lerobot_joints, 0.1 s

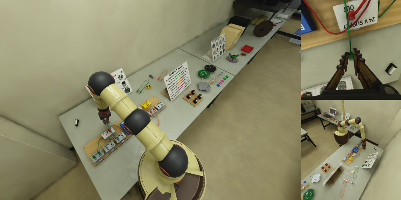R joints -5 65 -10 103 -147 -11 165, 692 91 70, 20 12 -97, 19 97 16, 15. Torso joints 353. Base. Camera 36 141 1077, 44 -42 -80, -69 -72 1
{"j1.pos": -5.3, "j2.pos": 64.8, "j3.pos": -9.6, "j4.pos": 103.2, "j5.pos": -146.6, "j6.pos": -10.5, "j7.pos": 164.7, "grip.pos": 11, "t1.pos": 352.9, "forward.pos": 0.0, "left.pos": 0.0, "turn_left.pos": 0.0}

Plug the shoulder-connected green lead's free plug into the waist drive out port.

{"j1.pos": -5.3, "j2.pos": 64.1, "j3.pos": -9.6, "j4.pos": 103.7, "j5.pos": -146.1, "j6.pos": -10.4, "j7.pos": 163.8, "grip.pos": 0, "t1.pos": 352.9, "forward.pos": -0.1, "left.pos": 0.2, "turn_left.pos": 0.0}
